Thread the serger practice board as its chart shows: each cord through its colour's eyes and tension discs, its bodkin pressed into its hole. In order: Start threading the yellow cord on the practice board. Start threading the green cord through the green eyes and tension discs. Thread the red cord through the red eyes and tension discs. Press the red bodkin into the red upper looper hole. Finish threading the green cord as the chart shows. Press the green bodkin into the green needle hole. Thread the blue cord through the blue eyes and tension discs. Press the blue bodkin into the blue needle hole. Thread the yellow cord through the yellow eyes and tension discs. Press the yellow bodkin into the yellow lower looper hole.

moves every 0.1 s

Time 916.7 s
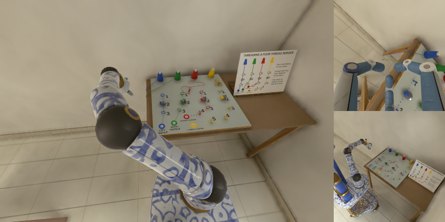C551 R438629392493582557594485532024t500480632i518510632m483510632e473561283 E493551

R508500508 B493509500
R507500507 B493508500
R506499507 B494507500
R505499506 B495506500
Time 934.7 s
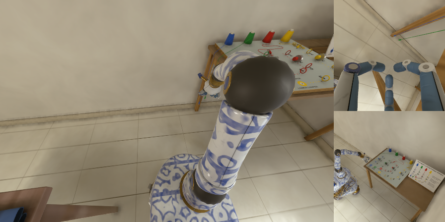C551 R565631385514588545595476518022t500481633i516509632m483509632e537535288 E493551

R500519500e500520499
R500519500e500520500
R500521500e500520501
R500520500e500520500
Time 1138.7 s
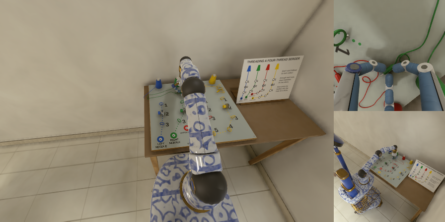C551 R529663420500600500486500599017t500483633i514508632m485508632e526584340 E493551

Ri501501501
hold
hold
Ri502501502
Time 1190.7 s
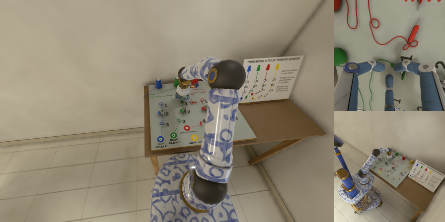C551 R529658402508597525472526407022t500481632i516509632m484509633e541554319 E493551

hold
R500501500
R501505500501499500500
R501509500502498499500
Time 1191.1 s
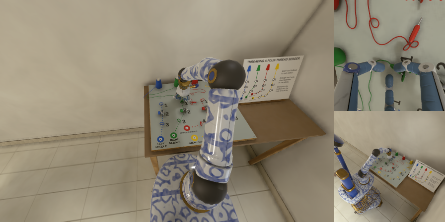C551 R529660402507596526473527407022t500481632i516509632m484509633e541555320 E493551

R501511500502498499500
R500510499
R500508499
R500505500
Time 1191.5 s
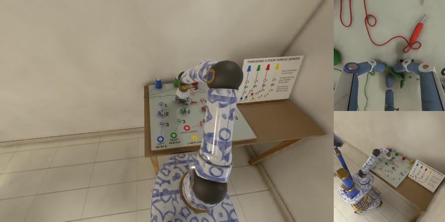C551 R529664402508596527475528407022t500481632i516509632m484509633e541556321 E493551

hold
hold
R500500500t500503500i498499500m502499500
Rt500506500i496498500m504498500
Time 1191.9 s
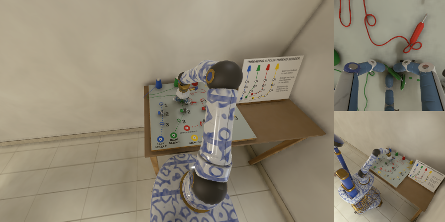C551 R529664402508596527475528407020t500482633i516509632m485509633e541556321 E493551

hold
Rt500504500i496498500m504497500
Rt500500499i498499499m502499499
Rt500500499m502499498
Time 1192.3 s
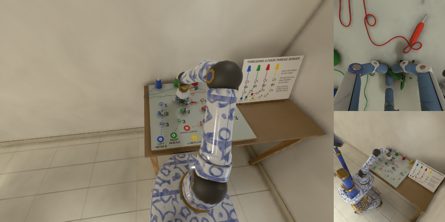C551 R529664402508596527475528407012t500487632i512507632m488507633e541556321 E493551

Rt500501499i498499498m503499498
Ri498499499
hold
hold
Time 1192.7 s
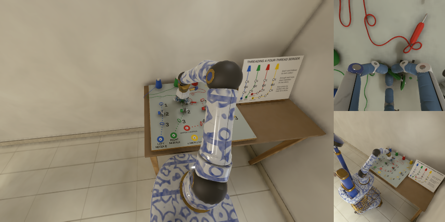C551 R529664402508596527475528407010t500488631i512506632m488506632e541556321 E493551

hold
hold
hold
hold
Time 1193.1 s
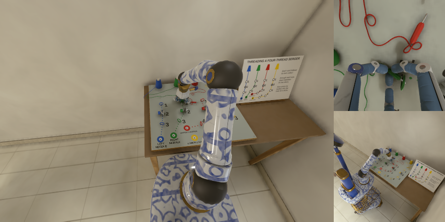C551 R529664402508596527475528407010t500488631i512506632m488506632e541556321 E493551

hold
hold
hold
hold
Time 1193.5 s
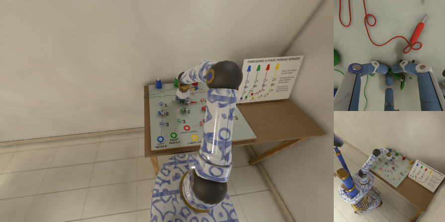C551 R529664402508596527475528407010t500488631i512506632m488506632e541556321 E493551

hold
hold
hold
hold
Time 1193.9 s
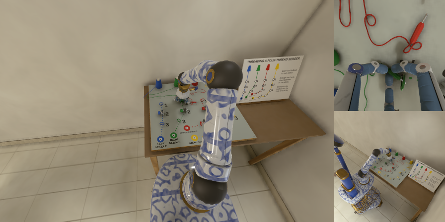C551 R529664402508596527475528407010t500488631i512506632m488506632e541556321 E493551

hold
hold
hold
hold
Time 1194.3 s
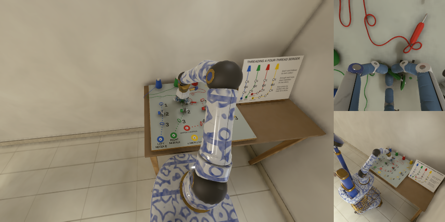C551 R529664402508596527475528407010t500488631i512506632m488506632e541556321 E493551

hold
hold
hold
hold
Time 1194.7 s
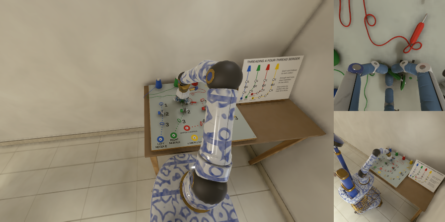C551 R529664402508596527475528407010t500488631i512506632m488506632e541556321 E493551

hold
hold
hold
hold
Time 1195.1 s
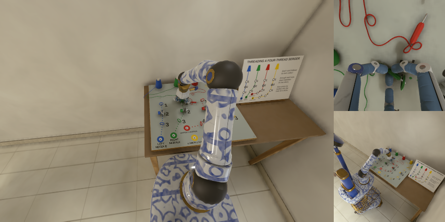C551 R529664402508596527475528407010t500488631i512506632m488506632e541556321 E493551

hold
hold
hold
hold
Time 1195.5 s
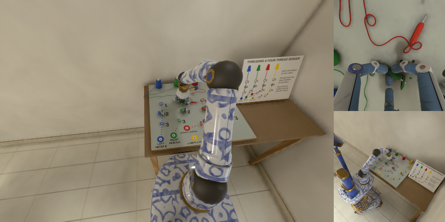C551 R529664402508596527475528407010t500488631i512506632m488506632e541556321 E493551

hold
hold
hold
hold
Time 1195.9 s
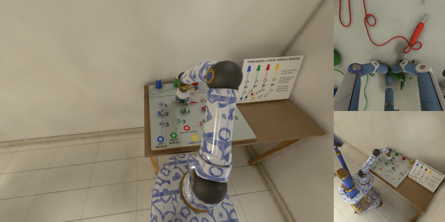C551 R529664402508596527475528407010t500488631i512506632m488506632e541556321 E493551

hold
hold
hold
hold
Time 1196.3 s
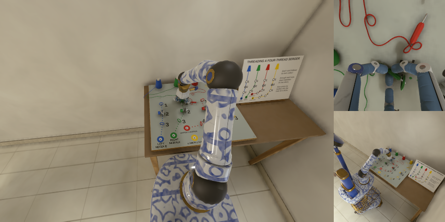C551 R529664402508596527475528407010t500488631i512506632m488506632e541556321 E493551

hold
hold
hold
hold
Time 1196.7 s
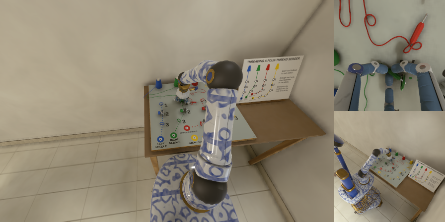C551 R529664402508596527475528407010t500488631i512506632m488506632e541556321 E493551

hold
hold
R501498504
R503495508
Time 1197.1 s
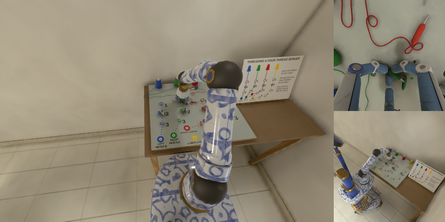C551 R530663403508596527475528407010t500488631i512506632m488506632e541556322 E493551

R504494512
R505492515
R505486515
R504479513
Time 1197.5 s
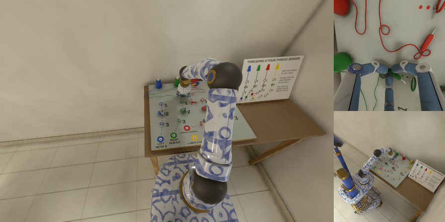C551 R532658409508596527475528407010t500488631i512506632m488506632e543558323 E493551

R500474511
R496472509
R492472506
R488472503
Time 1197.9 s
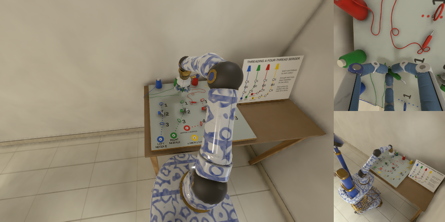C551 R529646412508596527475528407010t500488631i512506632m488506632e542557322 E493551

R486472501
R486473500
R486472500
R487472499
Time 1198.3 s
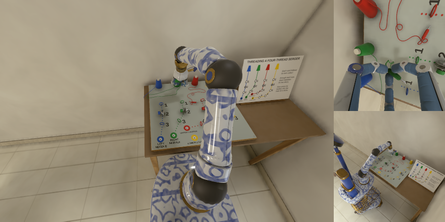C551 R523634413508596527475529408010t500488631i512506632m488506632e539554320 E493551

R489472499
R491471500
R493470500
R494470500
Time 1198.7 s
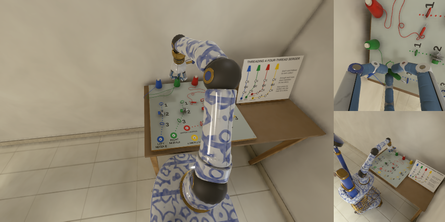C551 R519621412508596527475529408010t500488631i512506632m488506632e537553318 E493551

R496470500
R497470500
R499470501
R499471501
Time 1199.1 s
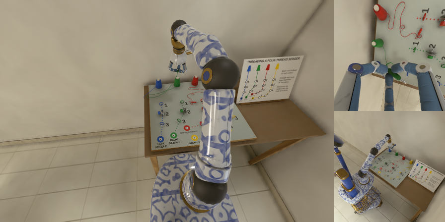C551 R518608413508596527475528408010t500488631i512506632m488506632e535552317 E493551

R500474501
R500477501
R500482501
R500487500
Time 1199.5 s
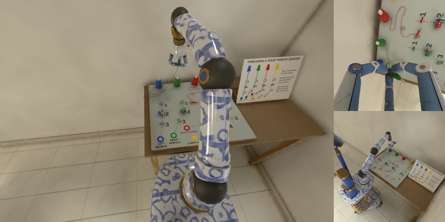C551 R518599413508596527475528407010t500488631i512506632m488506632e534553319 E493551

R501493500
R501497500
R500499500
hold
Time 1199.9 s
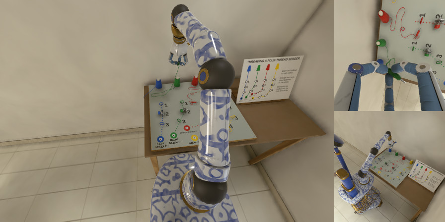C551 R518597413508596527475528407010t500488631i512506632m488506632e534554319 E493551

hold
hold
hold
hold
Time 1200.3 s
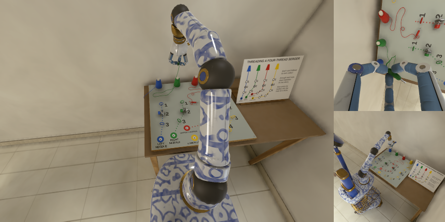C551 R518597413508596527475528407010t500488631i512506632m488506632e534554319 E493551

hold
hold
hold
hold
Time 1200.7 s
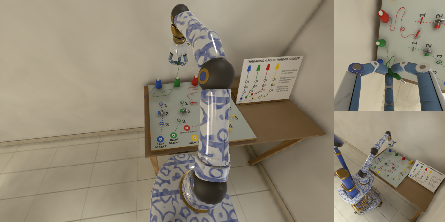C551 R518597413508596527475528407010t500488631i512506632m488506632e534554319 E493551

hold
hold
hold
hold
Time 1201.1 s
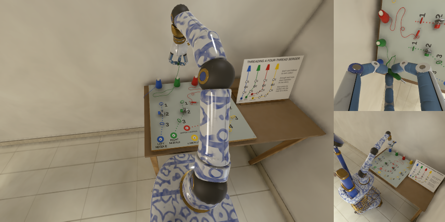C551 R518597413508596527475528407010t500488631i512506632m488506632e534554319 E493551

hold
R494500498
R488501496
R485502494
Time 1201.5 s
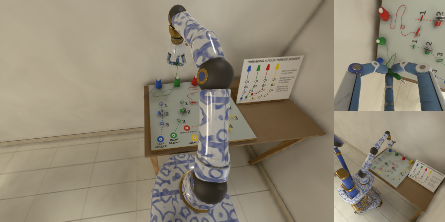C551 R515598412508596527475529408010t500488631i512506632m488506632e533553318 E493551

R484504492
R486506489
R489509487500500501500
R495511486
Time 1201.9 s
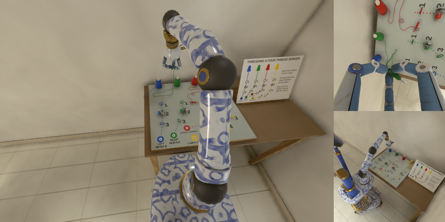C551 R509601407508596528475529408010t500488631i512506632m488506632e532550315 E493551

R500513486
R505514487
R509513489
R512513493
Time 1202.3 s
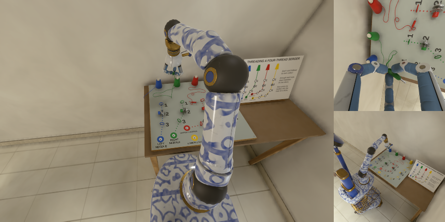C551 R512607402507596528474529408010t500488631i512506632m488506632e534546309 E493551

R513513497
R512514502
R510514507
R507514512499499500500
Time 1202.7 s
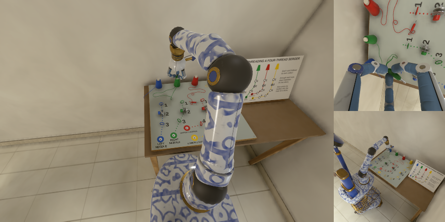C551 R517614404507596527475528407010t500488631i512506632m488506632e536546309 E493551

R504513515499498500500
R500514515499497499500
R498513515499497499500
R497513515499497500500
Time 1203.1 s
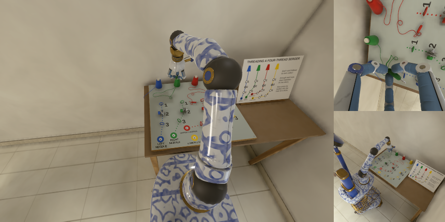C551 R517619410507597525479526406010t500488631i512506632m488506632e536551316 E493551

R497514514499497500500
R496514514499496500500
R495514514499495500500
R496514514498495500500
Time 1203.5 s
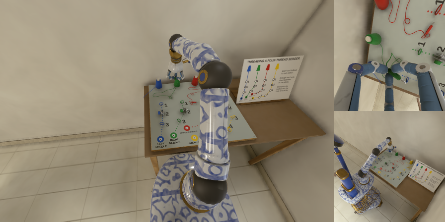C551 R515626416505597523485523404010t500488631i512506632m488506632e535558324 E493551

R497514514498495500500
R499514515499496500500
R501513515499496500500
R503513514498495500500
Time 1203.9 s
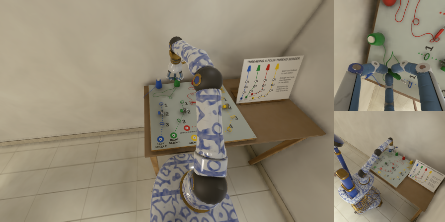C551 R515632423504598520492520402010t500488631i512506632m488506632e534567331 E493551

R505514514498495500500
R508514512499495500500
R511514508498495501500
R513513502498495501500
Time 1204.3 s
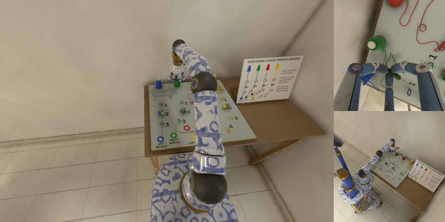C551 R518638427501599516499516401010t500488631i512506632m488506632e534576337 E493551

R513514498499495500500
R512513493499495500500
R512513490498496500500
R509513488498496500500
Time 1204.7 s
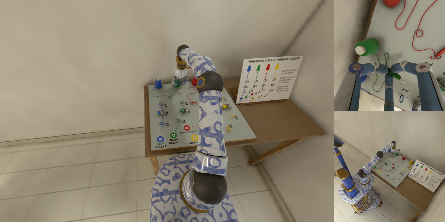C551 R524644424500599514506514401010t500488631i512506632m488506632e539575336 E493551

R506513487499496500500
R503513486499496500500
R502513485498496501500
R501513486498497501500
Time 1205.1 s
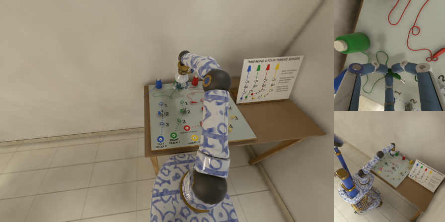C551 R525650417499599512512512402010t500488631i512506632m488506632e544571333 E493551

R501514486499497500500
R501514485499498500500
R502513486
R502513486
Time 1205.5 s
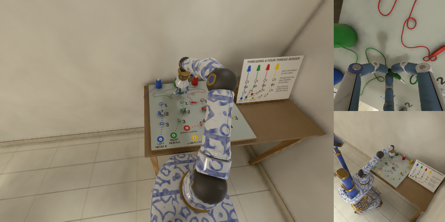C551 R525657411499599511514511402010t500488631i512506632m488506632e546568330 E493551

R503513487
R503511489e510498497
R502508491500499500500e510500498
R501504495
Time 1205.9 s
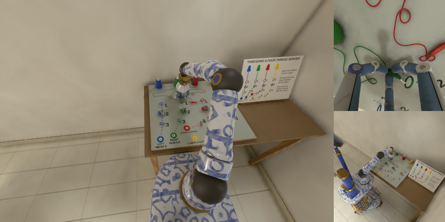C551 R526661407498599511515512402010t500488631i512506632m488506632e549566329 E493551

R500501498
hold
hold
hold
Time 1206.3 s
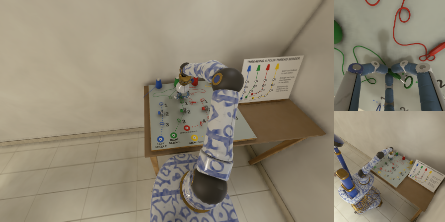C551 R526661406498599511515511402010t500488631i512506632m488506632e550566328 E493551

hold
hold
hold
hold
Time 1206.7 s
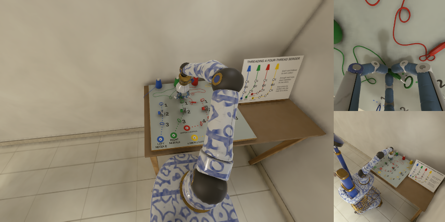C551 R526661406498599511515511402010t500488631i512506632m488506632e550566328 E493551

hold
hold
hold
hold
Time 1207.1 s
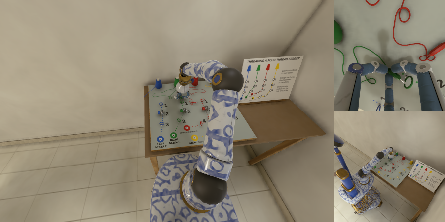C551 R526661406498599511515511402010t500488631i512506632m488506632e550566328 E493551

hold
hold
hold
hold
